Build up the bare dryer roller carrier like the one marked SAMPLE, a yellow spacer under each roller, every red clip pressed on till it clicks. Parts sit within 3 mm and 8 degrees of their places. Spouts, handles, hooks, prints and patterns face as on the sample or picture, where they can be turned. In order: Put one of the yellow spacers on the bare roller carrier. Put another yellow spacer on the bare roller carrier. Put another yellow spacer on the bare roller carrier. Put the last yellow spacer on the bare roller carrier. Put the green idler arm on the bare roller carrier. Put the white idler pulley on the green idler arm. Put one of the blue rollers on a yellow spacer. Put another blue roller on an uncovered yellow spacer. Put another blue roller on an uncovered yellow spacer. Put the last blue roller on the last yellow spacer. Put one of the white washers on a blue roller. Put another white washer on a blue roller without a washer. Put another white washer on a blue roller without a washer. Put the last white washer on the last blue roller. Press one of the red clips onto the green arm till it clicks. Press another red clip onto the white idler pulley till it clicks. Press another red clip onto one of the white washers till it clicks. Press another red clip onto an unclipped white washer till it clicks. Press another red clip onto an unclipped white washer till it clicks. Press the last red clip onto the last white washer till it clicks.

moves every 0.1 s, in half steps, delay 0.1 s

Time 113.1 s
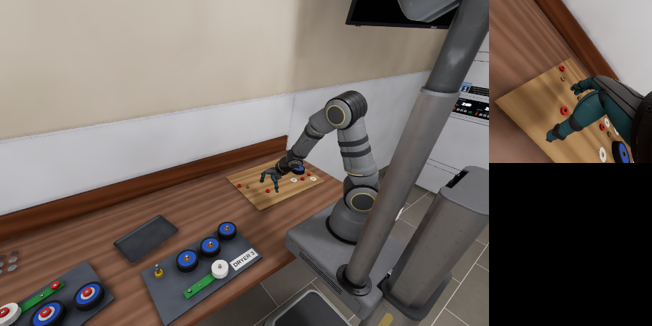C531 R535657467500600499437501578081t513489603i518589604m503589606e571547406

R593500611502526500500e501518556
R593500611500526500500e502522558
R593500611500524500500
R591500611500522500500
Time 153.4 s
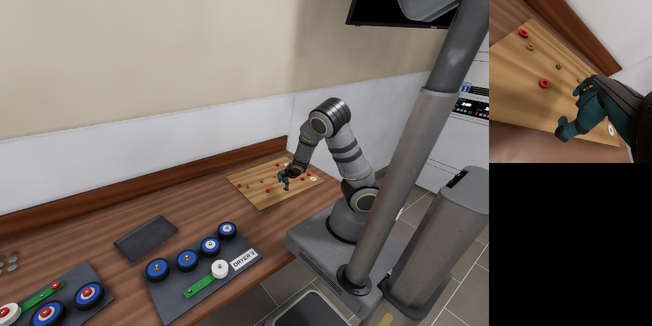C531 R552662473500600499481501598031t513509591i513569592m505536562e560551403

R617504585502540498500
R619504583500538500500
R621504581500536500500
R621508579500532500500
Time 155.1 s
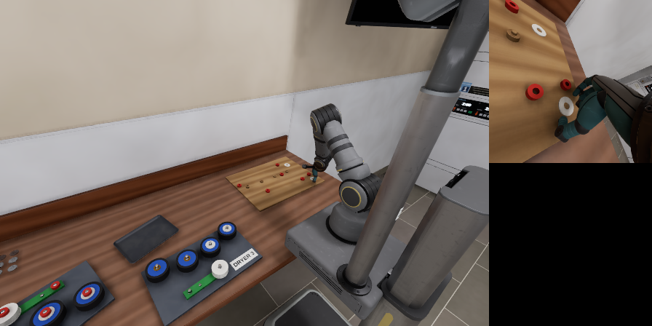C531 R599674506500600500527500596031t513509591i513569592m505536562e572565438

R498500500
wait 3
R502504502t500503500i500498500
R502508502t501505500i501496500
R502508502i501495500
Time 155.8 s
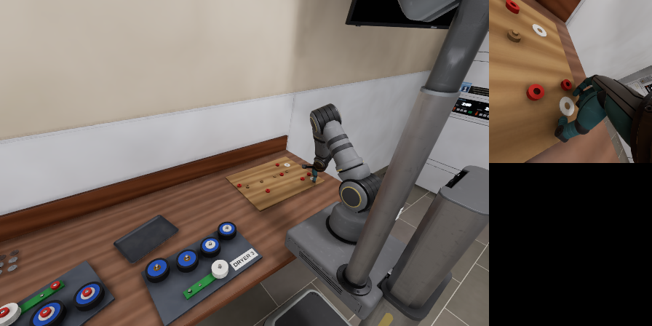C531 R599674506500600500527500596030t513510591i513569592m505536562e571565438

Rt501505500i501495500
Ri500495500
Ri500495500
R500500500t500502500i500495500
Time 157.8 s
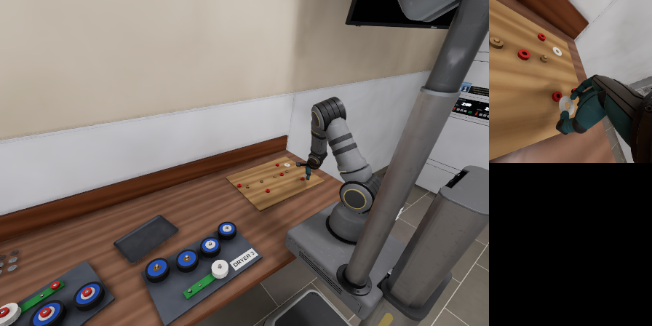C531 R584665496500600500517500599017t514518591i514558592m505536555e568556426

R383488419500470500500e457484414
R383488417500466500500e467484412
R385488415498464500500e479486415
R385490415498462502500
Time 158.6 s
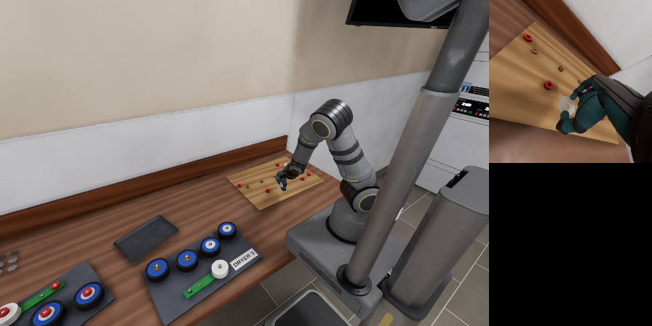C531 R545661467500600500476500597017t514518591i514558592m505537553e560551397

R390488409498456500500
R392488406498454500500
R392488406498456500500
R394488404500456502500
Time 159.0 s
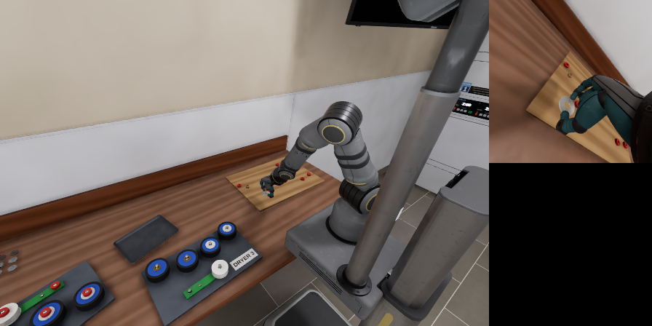C531 R527659451501600500452500588017t514518591i514558592m505537553e562550387

R396488404498456502500
R398488402500454502500
R398486402498454500500
R400488400500456500500
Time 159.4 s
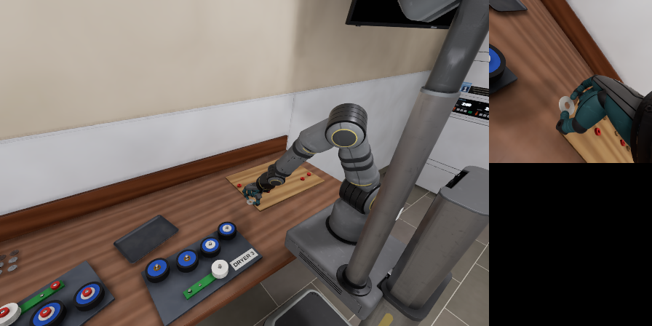C531 R509657434500600500431500572017t514518591i514558592m505537553e564549382

R402486398498458500500
R404488398500458502500
R404486398498460502500
R405488396500462502500
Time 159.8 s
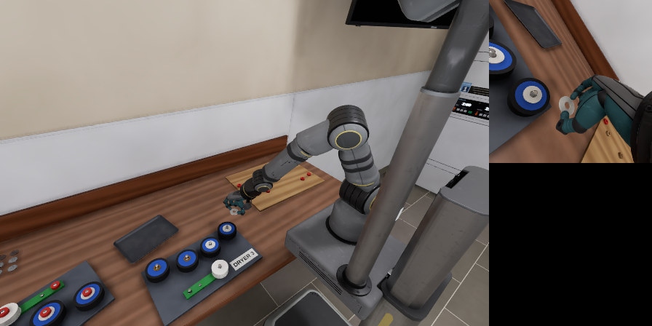C531 R493655416500600501415500553017t514518591i514558592m505537553e563550380

R405486396498464500500
R407486393500466500500
R407486393498466500500
R409488393498470502500
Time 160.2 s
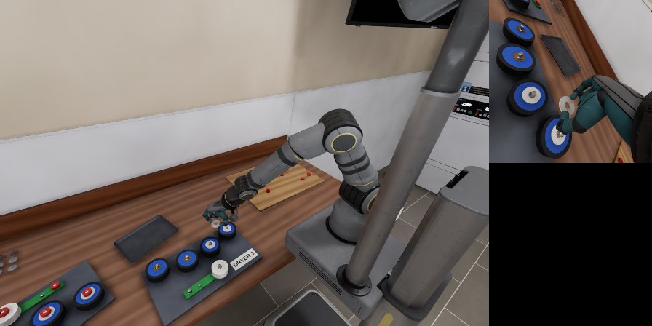C531 R477653398501600501406500534017t514518591i514558592m505537553e559552380

R411492395498472502500e456532503
R420502403500476502500
R431514416500482500500
R450528441498488500500
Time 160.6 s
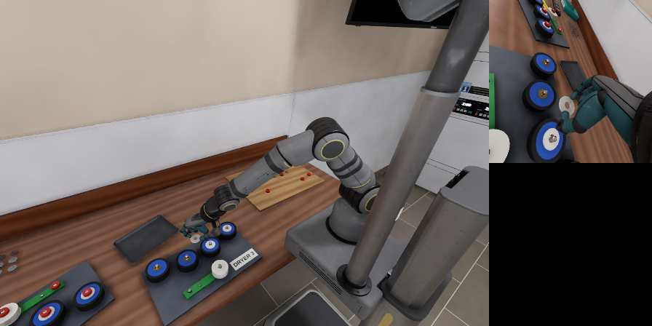C531 R462652380500600500402500519017t514518591i514558592m505537553e552557380

R468534462
R485534483498496502500
R496528494
R500518500
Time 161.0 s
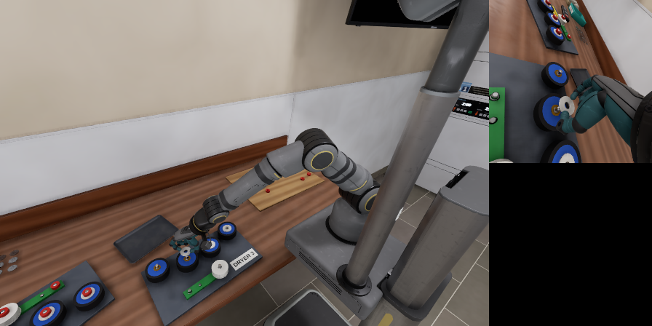C531 R457658373501600500401501515017t514518591i514558592m505537553e546564378

hold
hold
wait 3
R500498504
R502498504
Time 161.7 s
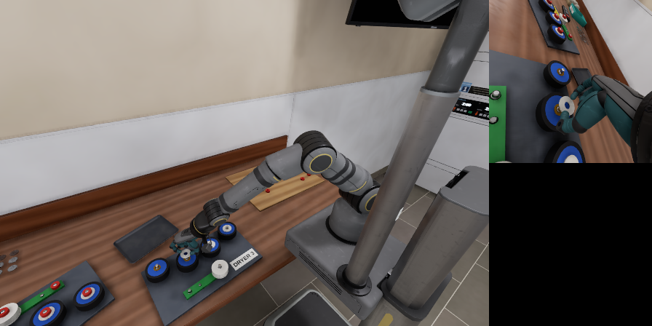C531 R457660373500600500401500514017t514518591i514558592m505537553e545565377

hold
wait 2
R502500502
R502504502
R502514502
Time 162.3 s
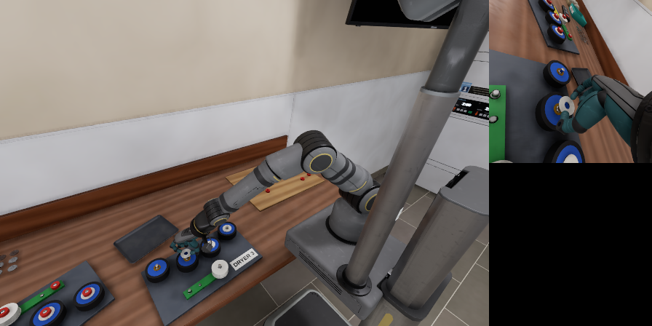C531 R457660374500600500401500514017t514518591i514558592m505537553e546565377

R502524502
R502528502
R502528504
R502518502
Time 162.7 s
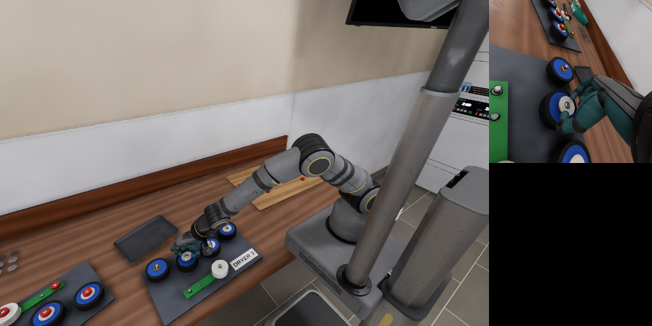C531 R457664373500600500401500514017t514518591i514558592m505537553e544566376

R502510502
hold
R500500502
hold
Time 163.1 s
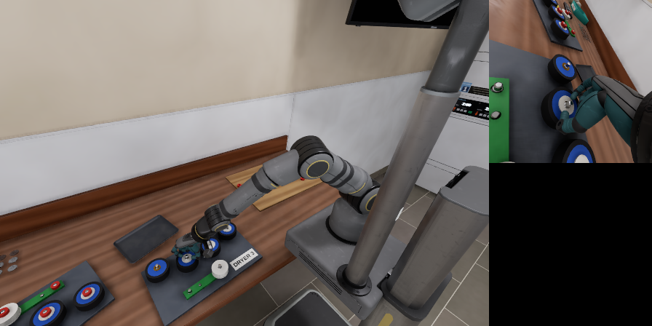C531 R457665374500600500401500514017t514518591i514558592m505537553e544568375

hold
hold
Rt499504499i501494498
Rt500502499i501498499
Rt500499500i500501500
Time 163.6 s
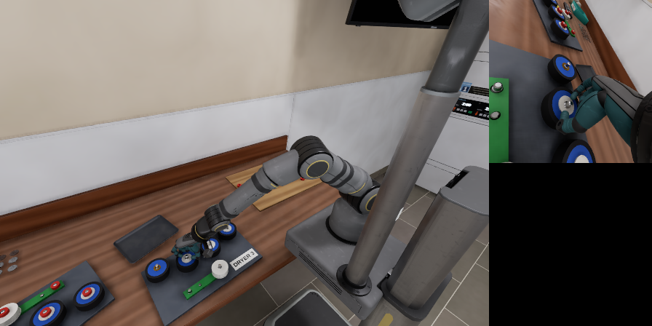C531 R457666374500600500401500514017t514518591i514558592m505537553e544568375

Rt500498500i500502500
Ri499502500
Rt499496500i499505500m500500502
Rt498492500i499509500m500499504
Rt499493500m500500505
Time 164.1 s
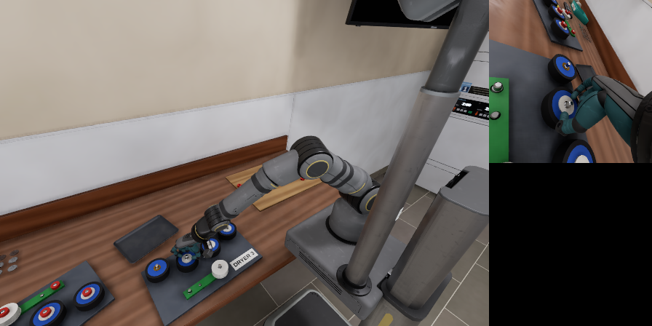C531 R457666374500600500401500514020t514516591i514561592m505537554e544568375

Rt499496500i499507500m500500505
Ri500503500m500500505
hold
R502498502
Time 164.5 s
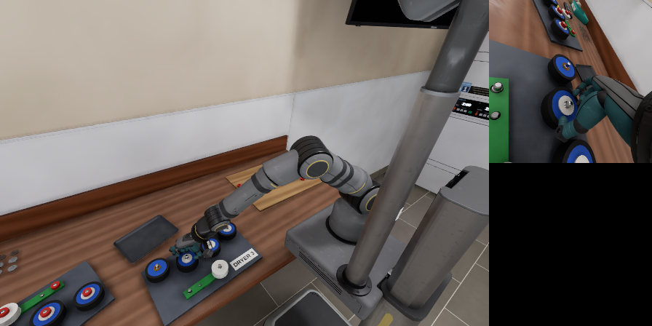C531 R457666374500600500401500514031t512510591i513569592m505537560e544568375

R502496502t500503500i500496499
Rt501507500i501492499m500500498
R500492502t501499500i499500500m500500501
R504480508m500500501
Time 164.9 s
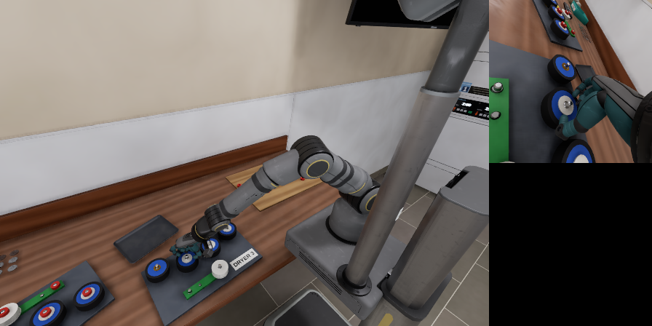C531 R457665374500600500401500514025t513513591i513565591m505537561e544568375

R511466517500502500500i499505500
R531460546500504500500i500502500
R551460575500508500500
R568474600500510500500
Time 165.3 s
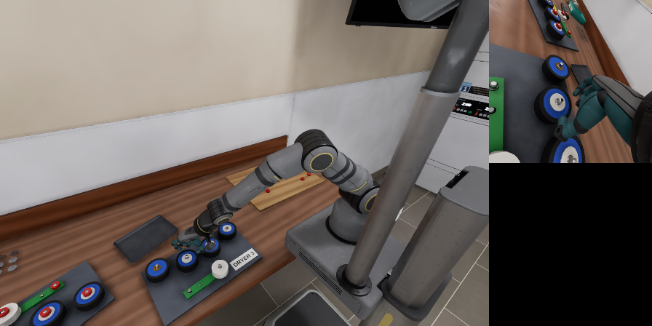C531 R460660378500600500401500516031t513509591i513569591m505536562e546564377

R577488614500514500500
R581498619500516498500
R584502621500518498500
R584504621500518498500
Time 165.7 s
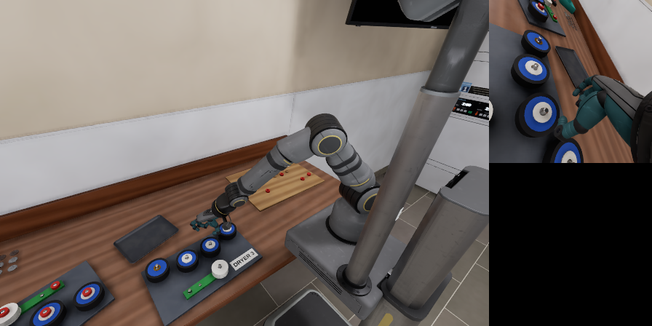C531 R472658396500600500403500523031t513509591i513569591m505536562e553556384

R584506623500520500500
R584506623500520500500
R584504621500522500500
R584504621500522498500
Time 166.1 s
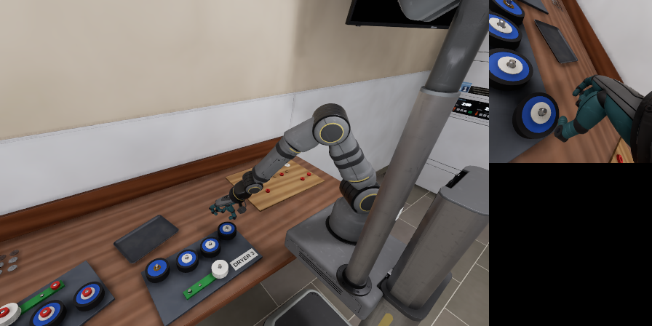C531 R486659417500600500406500534031t513509591i513569591m505536562e557552391

R584504621500524498500
R584504621500524500500
R584504621500524500500
R584504621500524500500e523500549
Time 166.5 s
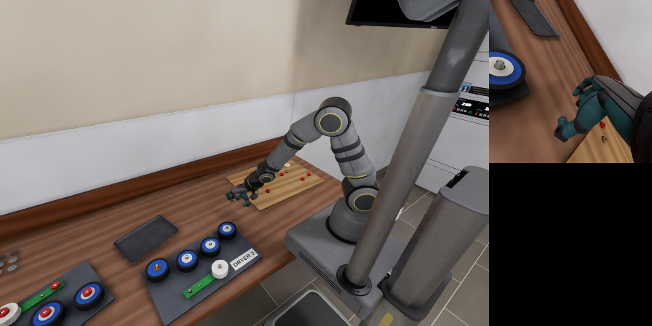C531 R499660437500600500412500547031t513509591i513569591m505536562e562550400

R584504621500526498500e521502549
R584504621500526498500
R582504621500526500500
R584504623502524500500
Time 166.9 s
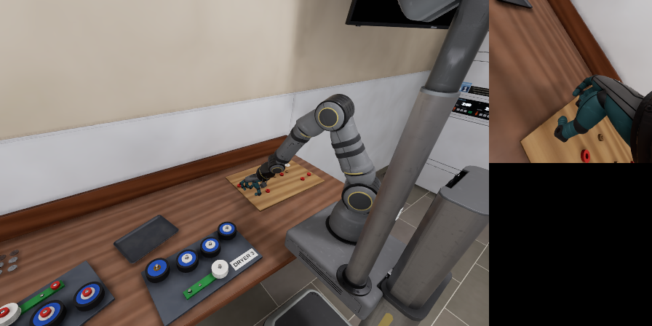C531 R513660458500600499419500559031t513509591i513569591m505536562e566550409

R584504621502524500500
R584504621500524500500
R584504621500526500500
R584504623500524500500
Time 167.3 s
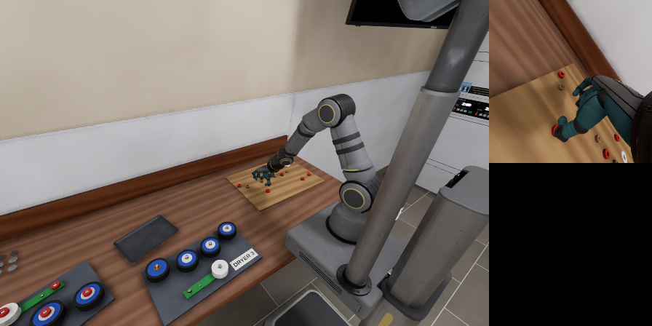C531 R527661478500600500428500570031t513509591i513569591m505536562e571552420

R584504623500524500500e544526561
R584504621500522500500e538530558
R584504621500522500500
R584502621502520500500
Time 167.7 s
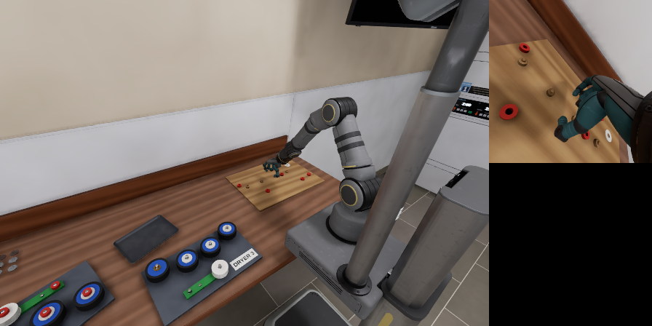C531 R540662498500600499439500579031t513509591i513569591m505536562e578556431

R582502621502520500500
R582502621502518498500
R582504621500518498500
R579508617500516498500
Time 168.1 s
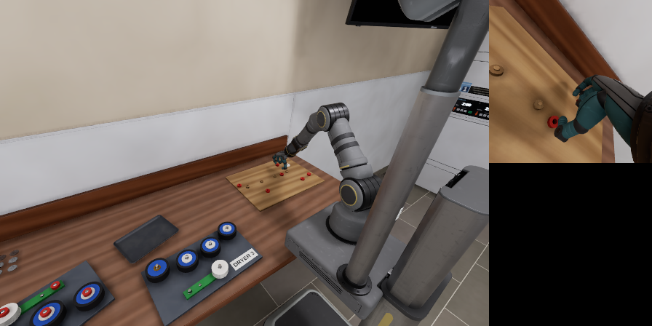C531 R554663519500600500448500585031t513509591i513569591m505536562e578563439

R577516612500514500500
R564532594502510500500
R551544573502508500500
R529550544
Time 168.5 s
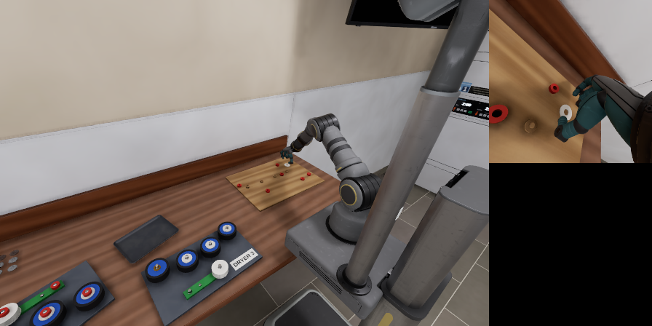C531 R566667537500600499455501589031t513509591i513569591m505536562e577577448

R515546523
R504532508
hold
hold
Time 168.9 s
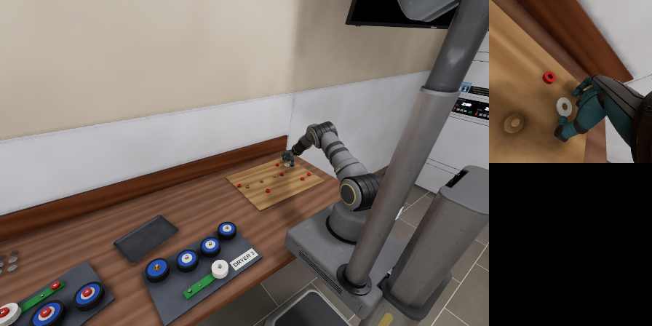C531 R569674541500600500456500590031t513509591i513569591m505536562e579586452

hold
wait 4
R498500498
hold
hold
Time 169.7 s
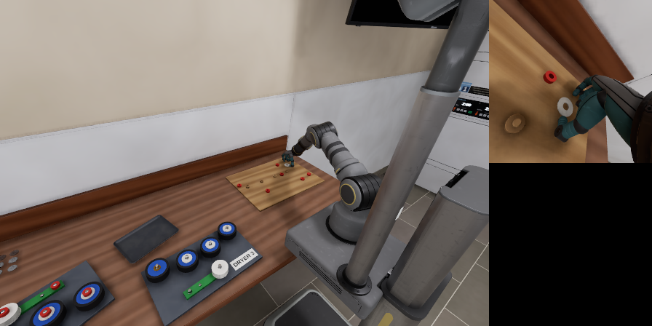C531 R569674541500600500456500590031t513509591i513569591m505536562e579586452

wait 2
R502504500t500504499i500495500
R502508498
Ri500495500
Rt501505500i501495500
